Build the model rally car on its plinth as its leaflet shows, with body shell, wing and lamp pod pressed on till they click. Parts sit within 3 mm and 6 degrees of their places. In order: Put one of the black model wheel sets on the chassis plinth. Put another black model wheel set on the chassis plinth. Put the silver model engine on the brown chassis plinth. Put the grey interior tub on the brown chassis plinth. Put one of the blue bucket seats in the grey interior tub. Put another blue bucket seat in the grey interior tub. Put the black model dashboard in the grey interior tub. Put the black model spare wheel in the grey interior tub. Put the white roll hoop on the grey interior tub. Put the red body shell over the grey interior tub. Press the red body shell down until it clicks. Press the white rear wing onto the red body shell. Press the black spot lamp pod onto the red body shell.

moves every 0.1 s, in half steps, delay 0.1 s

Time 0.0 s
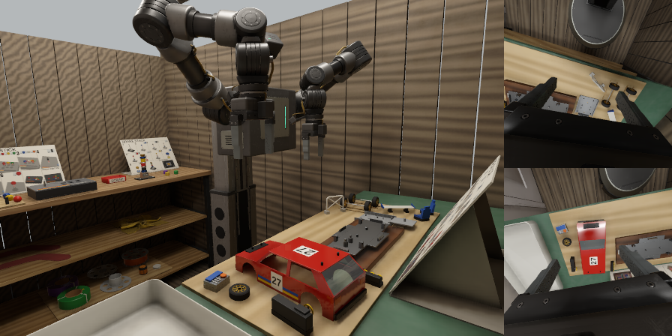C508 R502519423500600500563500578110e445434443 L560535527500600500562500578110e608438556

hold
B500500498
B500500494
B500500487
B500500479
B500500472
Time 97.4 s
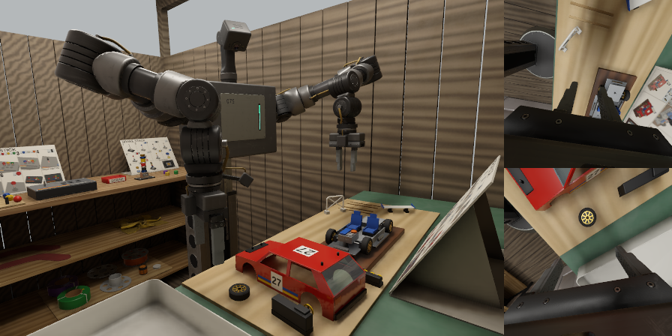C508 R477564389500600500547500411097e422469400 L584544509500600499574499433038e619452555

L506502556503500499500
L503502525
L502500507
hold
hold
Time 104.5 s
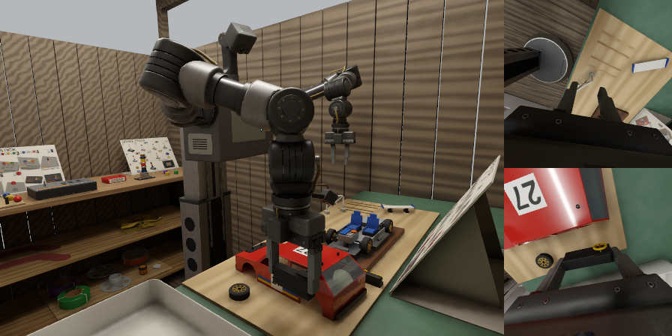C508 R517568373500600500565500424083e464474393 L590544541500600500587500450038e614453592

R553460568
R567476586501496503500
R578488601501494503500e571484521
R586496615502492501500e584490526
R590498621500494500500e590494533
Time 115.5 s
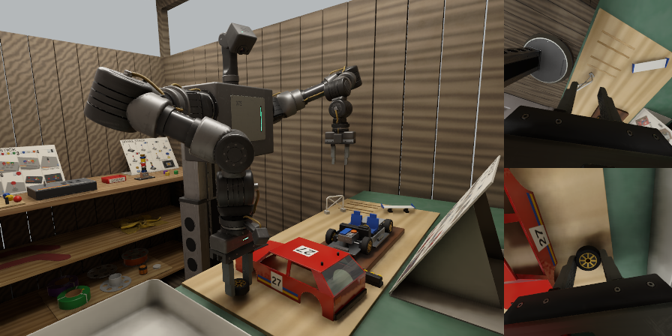C508 R491585393500600500433500426043e438487391 L590544541500600500587500450038e614453592

R510424508
R523420518
R537426527502498501500e534458500
R555442541501496503500e556446498
R570458551499494502500e577450500
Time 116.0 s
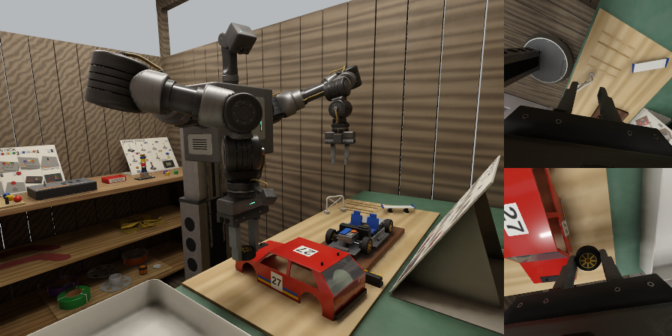C508 R498566399500600500434500425043e442476391 L589544541500600500586500450038e614453592

R587474564500494500500e601466505
R603484577500492500500
R615494586502492501500
R620498590500492500500
R620500590501492498500
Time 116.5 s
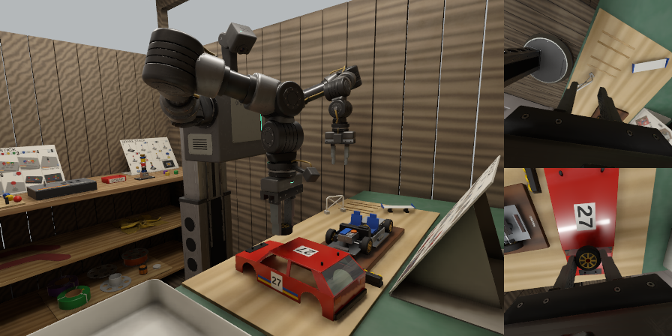C508 R520562415499600500438500421043e465471393 L590544541500600500587500450038e614453592

R617500586501492498500e630496546
R617500586501492498500e629496559
R620498590500492500500e629496570
R618500589500492500500e620502577
R616498588500494500500e611498584
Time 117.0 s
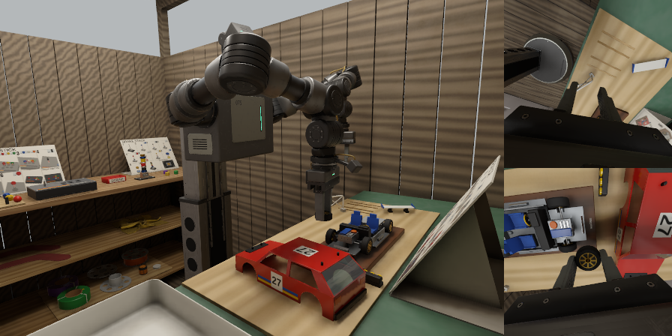C508 R549562437499600500444500417043e498470406 L590544541500600500586500450038e614453592

R617500586501494498500e607488600
R618498587501492498500e602492608
R617498586499492497500e593500614
R608500581499492497500
R590508567499494497500
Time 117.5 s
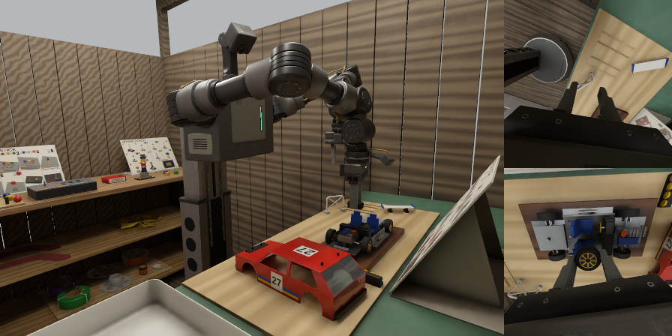C508 R578562458499600500449500414043e525469431 L590544541500600500586500450038e614453592

R572518552500494500500
R554530538
R539538526
R524538516499498497500
R513536510
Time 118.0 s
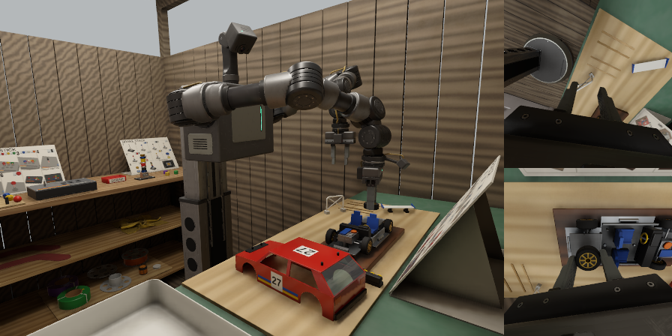C508 R593568470499600500452500412043e537476453 L590544541500600500586500450038e614453592

R506526502
R500518500
hold
hold
R500500500
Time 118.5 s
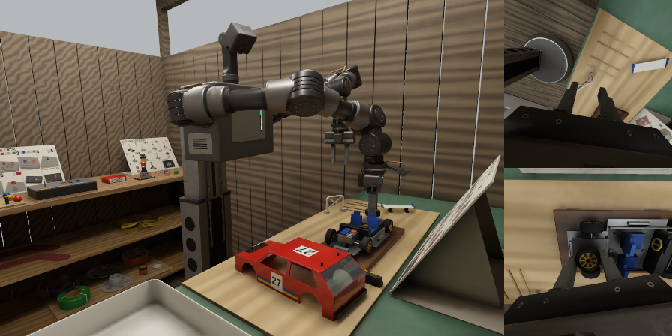C508 R594573470500600500452500412043e539481456 L590544541500600500586500450038e614453592

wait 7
R500504500
R500508500
R499510502
R500510500
R500512500
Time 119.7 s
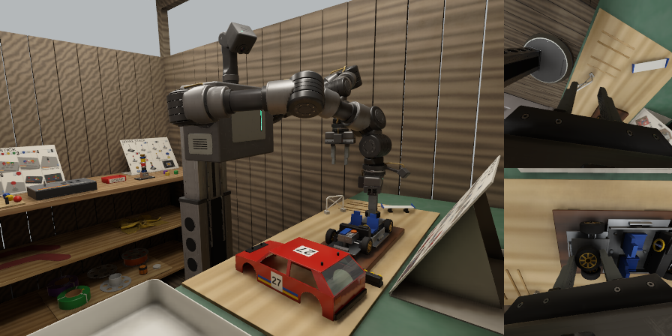C508 R594575471500600500452500412043e539482456 L590544541500600500587500450038e614453592

R500512500
R500510500
R498508499
hold
hold
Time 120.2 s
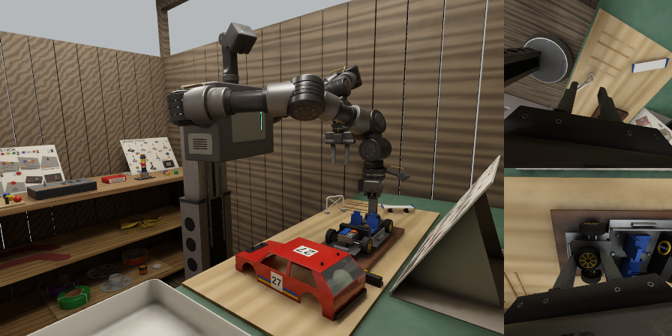C508 R594577470500600500452500412043e539483456 L590544541500600500587500450038e614453592

R500502500
hold
hold
R500502500502500501511
hold
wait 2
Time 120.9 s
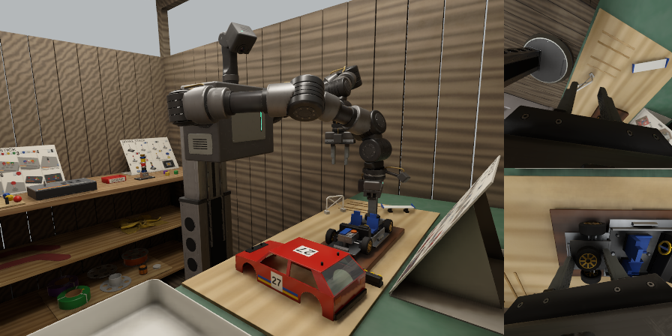C508 R594577470500600501452500412054e539484456 L590544541500600500586500450038e614453592

L500500500500500500481
R500492500 L498500499500502500500
R500482500 L497502497500504500500e496488494
R498456499 L493508491500516500500e494484483
R493432497 L489520483500530500500e497494469
R480412490 L479542470500548500500e505520448
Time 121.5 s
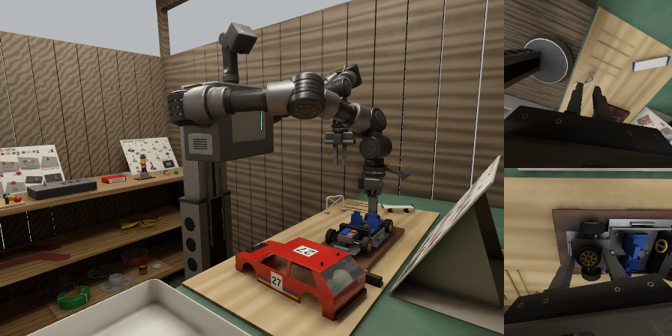C508 R594572471500600501452500412054e538478455 L589545540500600500583500444019e613452589

R462404481 L475562460500564500500e509542428
R435404468e451414427 L473578455500574500500e510558420
R410406456e431408408 L474584456500572500500e510574425
R381424447e414424396 L476578467500556500500e510574442
R364444441 L481562478498540499500
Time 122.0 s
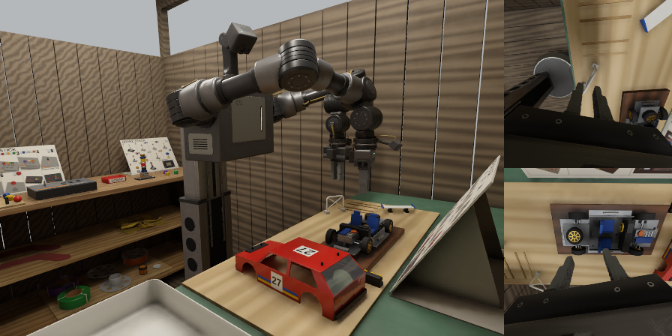C508 R583551465500600500452500412054e529462441 L584560531500600501546501411019e615462574

R357470438 L490538487498522499500
R356488435 L496520494
R356498435 L501506498500502500500
R356500435e380492417
R356500435499500502500e374476433
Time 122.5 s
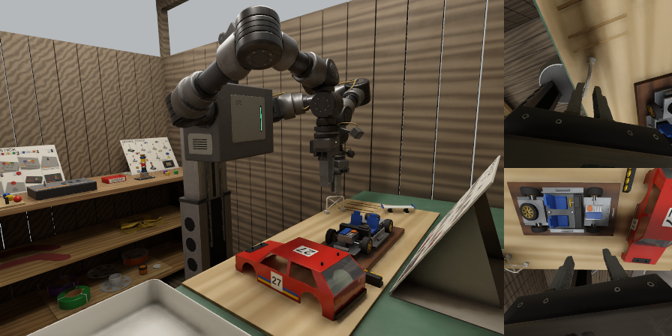C508 R546544448501600500452501412054e497454410 L582569528500600500528500404019e616471568

R361500439e373476446
R377502448e381488453
R397502456
R427502467
R452502479
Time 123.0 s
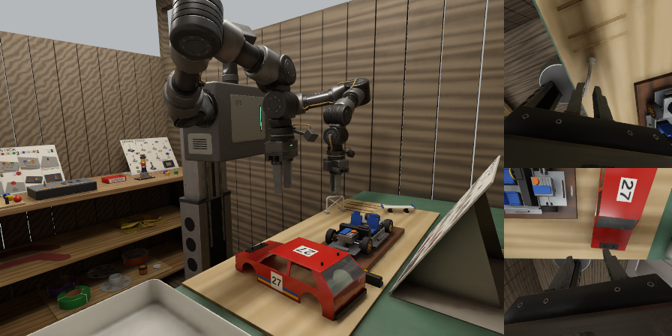C508 R516544435501600500452501412054e470452400 L581569528500600500528500404019e616471568

R478500491
R493500497
hold
hold
hold
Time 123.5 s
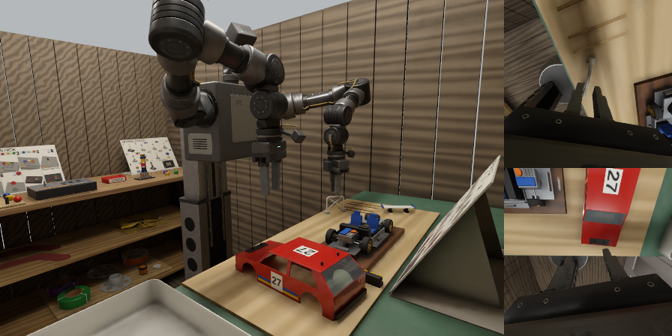C508 R512544433500600500452500412054e466452399 L582569528500600500528500404019e616471568

L499500502
L499504504
L500512504
L501522503
L501528503
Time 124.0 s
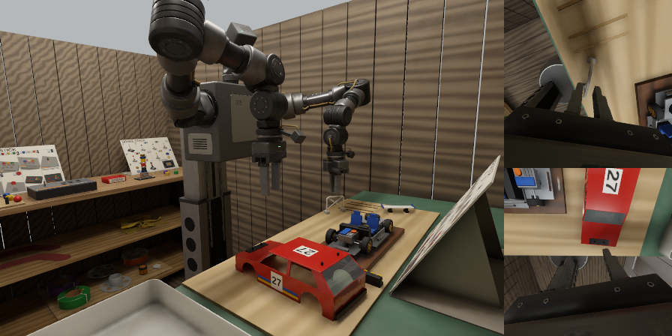C508 R512544433500600500452500412054e467452399 L581570528500600500528500404019e616472568

L499528502
L500518500
L500510500
hold
hold
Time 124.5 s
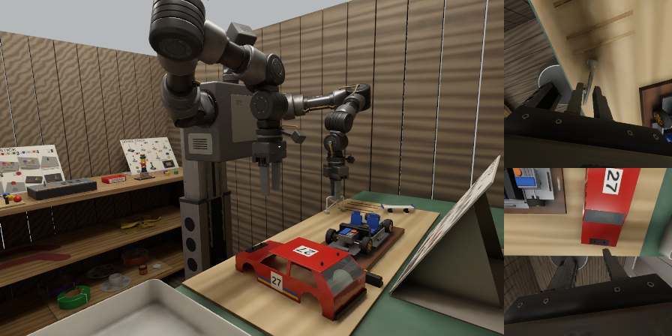C508 R512544433500600500452500412054e467452399 L582576529500600500528500404019e617476568

hold
L500500500500498500481
hold
hold
hold
hold
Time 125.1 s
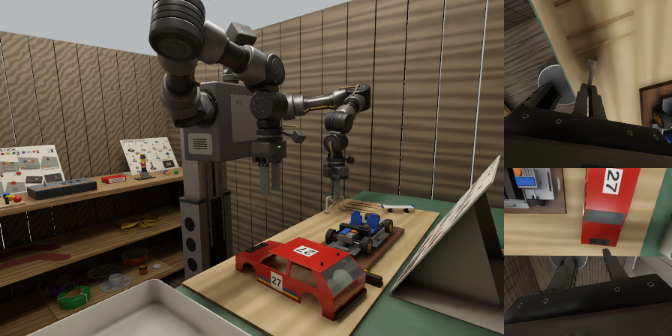C508 R512544433500600500452500412054e467452399 L582576529500600500529500404004e617476568

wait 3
L500492500
L499482497
L500466494500504500500
L501452487500506500500
L502432473500512500500
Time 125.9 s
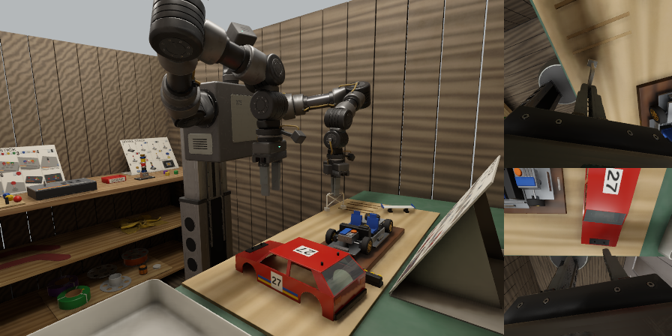C508 R512544433500600500452500412054e467452399 L582571528500600500527500404004e616474568

L500422455500520500500e480432479
L504420429500532500500e470430461
L504428407500540500500
L507442389500548500500
L507458378501552498500
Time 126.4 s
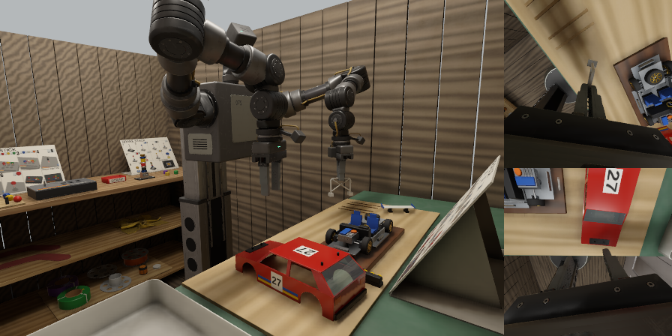C508 R512544433500600500452500412054e467452399 L583552509500600500500500400004e609457558

L507474365501560498500
L508486359500562500500
R498500499 L510494360500562500500e427496394
L509498373498556499500
L508500391499548497500
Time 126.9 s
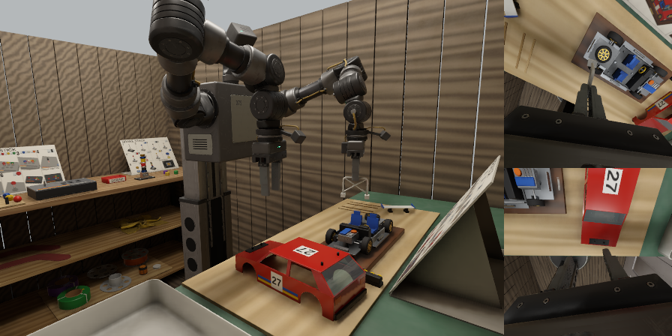C508 R512544433500600500452500412054e466452399 L585548476500600501451501413004e593455533

L505500416499536497500
L505502442499526497500
L504504463498518499500
L504514480
L502526490500504500500
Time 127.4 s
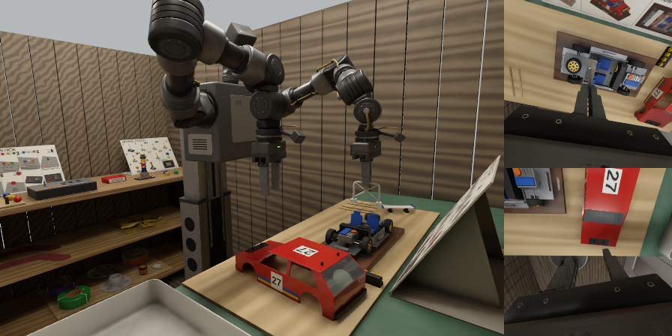C508 R512544433500600500452500412054e466452399 L586549462501600501433501425004e583458521

L501540496
L501548498
L500548500
L499544502
L499534502
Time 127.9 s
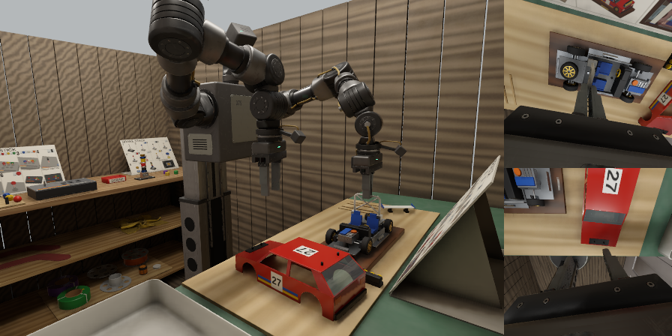C508 R512544433500600500452500412054e466452399 L586560461501600501433501426004e583466519

L499522502
L500510500
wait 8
L500500500
L499502497
hold
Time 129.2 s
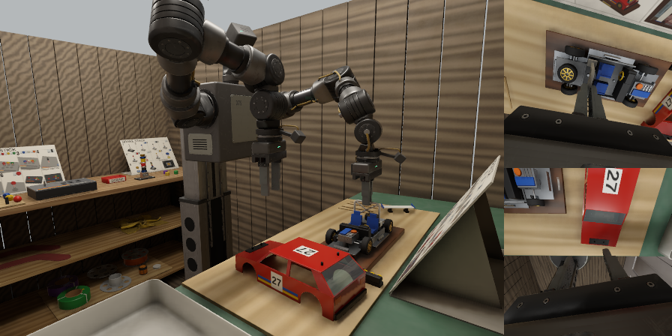C508 R512544433500600500452500412054e466452399 L586563461501600501433501426004e583468518

L499504497
L500506500
L500508500
L502508501
L502510501
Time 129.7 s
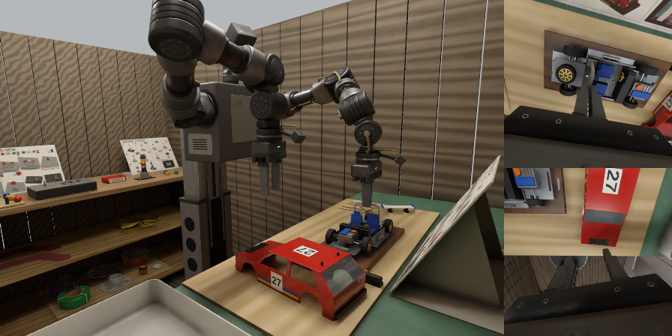C508 R512544433500600500452500412054e466452399 L586564461501600501433501426004e583469518

L499510502
L499510502
L500510500
L500510500
L500508500
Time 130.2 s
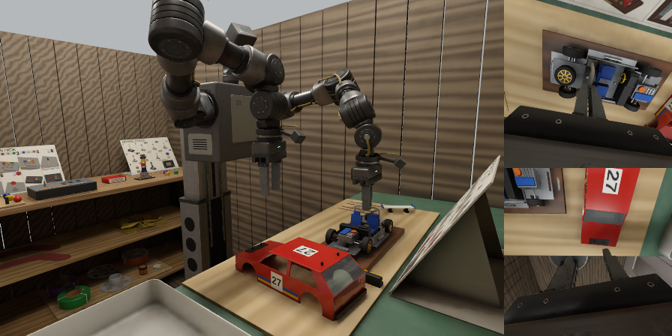C508 R512544433500600500452500412054e466452399 L586567461501600501433501426004e583471518

hold
hold
L500500500
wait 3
L500500500500500500511
hold
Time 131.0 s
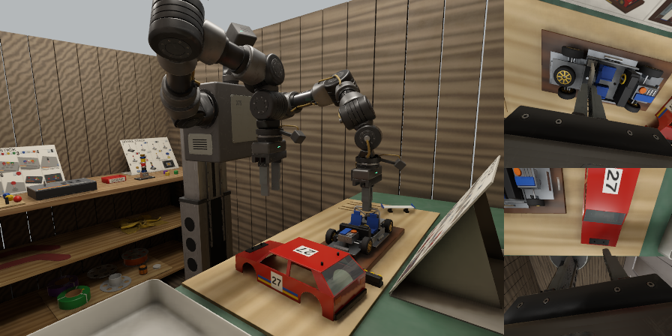C508 R512544433500600500452500412054e466452399 L586567461501600501433501426009e583471517

hold
hold
R500498500500500500471 L499498502
R502498501500502500500 L499492502
R503500499499506502500 L501478503
R508500497497514503500 L500450504
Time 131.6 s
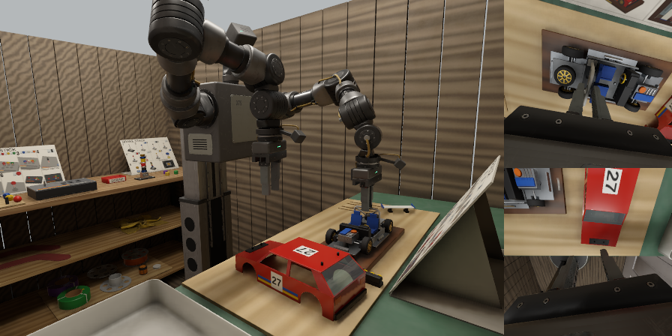C508 R512544433500600500452500412038e466452399 L586566461501600501433501426015e583471518

R514500491494526504500 L501426513
R525500486491544507500 L502412529
R533500481486562509500e564478529 L505414558
R544498474479578511500e582464543 L509430594
R552496471475586509500e587472547 L513454627
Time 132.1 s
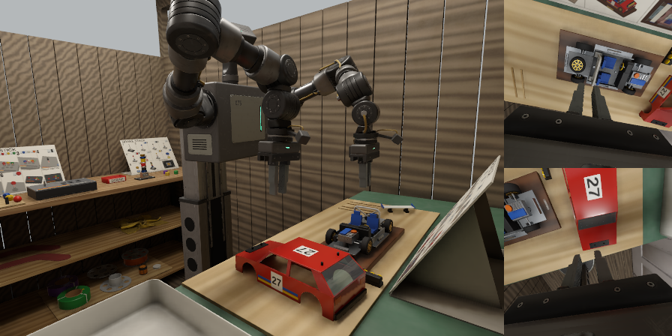C508 R517544429493600494425491435025e475450402 L586548468502600501433502426015e587458525

R554498472471588508500e588480549 L514478647
R550500472470586505500e586482555 L513494653
R547502469467584502500e583488556 L510500656501500503500
R547508469464582499500e584494561 L510500656
R546526471462580498500e587516558 L511502654
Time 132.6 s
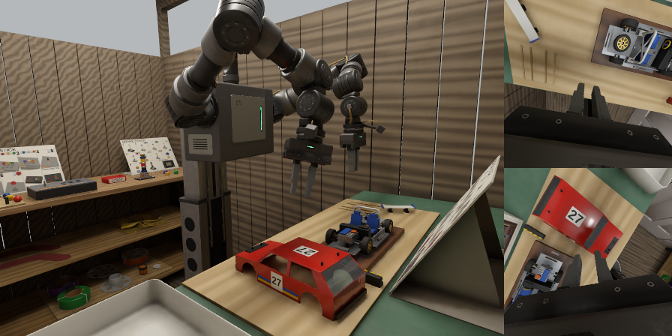C508 R530544422478595480403479506025e496445414 L589544504501600500433501426015e604449554

R548546471461578496500e590544550 L511502653
R544568474462572494500 L511502642
R537582476464562494500 L509502620499500502500e512500618
R527584480472546495500 L506502588
R518572486481530495500 L503502559
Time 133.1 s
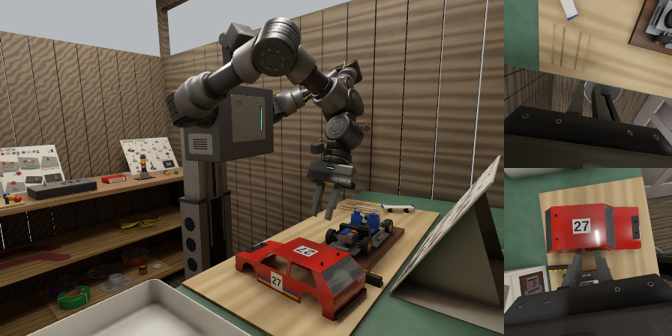C508 R541560415464588468427495568025e519461427 L592544539500600499433499426015e612448591

R510548491489516496500 L500500532
R504524495494506498500
R500508500498502499500 L499498502
hold
hold
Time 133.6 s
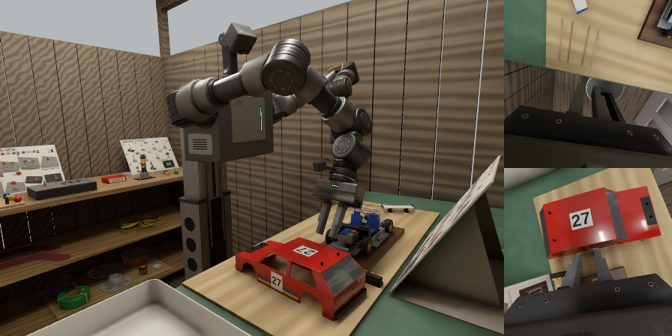C508 R542567414463586466433500574025e522468429 L592544543500600499433500426015e612449595

R498500499
hold
hold
R500500500
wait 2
R500502500
R498504499
